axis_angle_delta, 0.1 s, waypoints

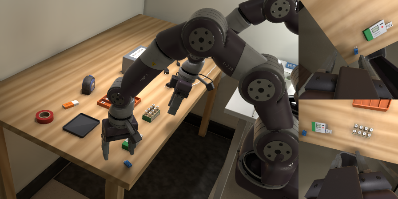R 432 23 97, 15 21 -97, 49 -86 -11, 46. L 448 303 66, 2 -4 -100, -55 -84 2, 70. Camera 16 866 731, 44 -71 -55, -81 -58 11

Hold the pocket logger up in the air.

right position: 1.9 2.6 3.0; rotation: 0.31 -0.34 0.89 22.9
left position: 1.5 -3.8 0.0; rotation: -0.06 -0.06 -1.00 23.1
